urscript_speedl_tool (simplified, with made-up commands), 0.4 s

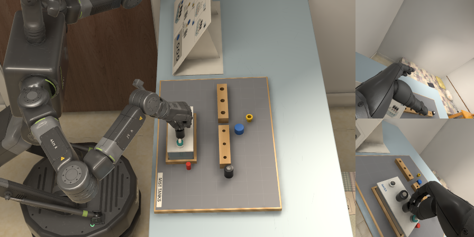R -97 1507 1196, 1 100 0, 90 -2 44, 1, tips 15 38 124, 23 55 125, 6 51 123, -10 40 63, -21 39 57. L -24 1222 1637, 22 24 -95, -97 -5 -24, 96, tips 15 12 123, 21 -106 124, 4 -106 125, -13 -107 122, -28 -104 102. Base. Camera 1637, -5 77 63, 100 7 0

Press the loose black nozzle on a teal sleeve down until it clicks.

right: speedl(in_tool([-0.001, 0.000, -0.015, 0.00, 0.00, 0.00]), a=5)
right: rq_move(255)
right: set_thumb([0.000, 0.000, 0.000])
right: set_index([0.000, 0.000, 0.000])
right: set_middle([0.000, 0.000, 0.000])
right: set_ring([0.000, 0.000, -0.006])
right: set_little([0.000, 0.001, -0.007])
left: speedl(in_tool([-0.001, -0.002, 0.000, 0.00, 0.00, 0.00]), a=5)
left: rq_move(0)
left: set_thumb([0.000, 0.000, 0.000])
left: set_index([0.000, 0.000, 0.000])
left: set_middle([0.000, 0.000, 0.000])
left: set_ring([0.000, 0.000, 0.000])
left: set_little([0.000, 0.000, 0.000])
set_base([0.000, 0.000, 0.000])
